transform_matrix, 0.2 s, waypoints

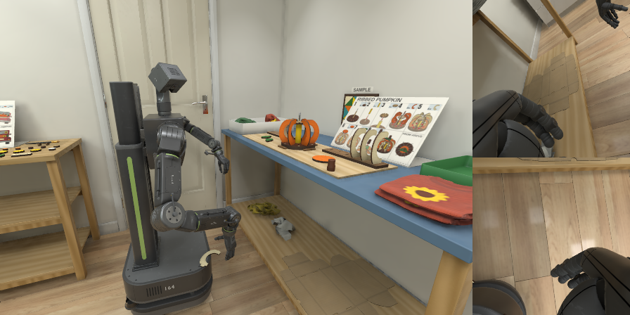R 260 -248 385, -50 51 -70, 49 -50 -72, 81, tips 13 -10 103, 18 87 105, 4 88 105, -10 89 102, -23 86 87. L 383 253 581, 0 0 -100, -50 87 0, 18, tips 13 -24 104, 20 -55 106, 6 -54 105, -8 -34 55, -18 -33 50. Base. Camera 83 -1121 1088, 26 92 -28, 96 -28 -1
right matrix: 0.713 0.489 -0.502 0.260 0.701 -0.496 0.513 -0.248 0.002 -0.718 -0.696 0.385; gripper: 0.081; thumb: 0.013 -0.010 0.103; index: 0.018 0.087 0.105; middle: 0.004 0.088 0.105; ring: -0.010 0.089 0.102; little: -0.023 0.086 0.087
left matrix: -0.867 -0.499 0.000 0.383 -0.499 0.867 -0.001 0.253 0.001 -0.001 -1.000 0.581; gripper: 0.018; thumb: 0.013 -0.024 0.104; index: 0.020 -0.055 0.106; middle: 0.006 -0.054 0.105; ring: -0.008 -0.034 0.055; little: -0.018 -0.033 0.050
base: 0.000 0.000 0.000

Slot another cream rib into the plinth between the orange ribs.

right matrix: 0.799 0.110 -0.591 0.282 0.601 -0.152 0.785 -0.187 -0.004 -0.982 -0.188 0.414; thumb: 0.013 -0.010 0.104; index: 0.018 0.089 0.105; little: -0.024 0.088 0.086
left matrix: -0.870 -0.493 -0.001 0.382 -0.493 0.870 -0.001 0.253 0.002 -0.001 -1.000 0.580; middle: 0.006 -0.055 0.105; ring: -0.008 -0.035 0.055
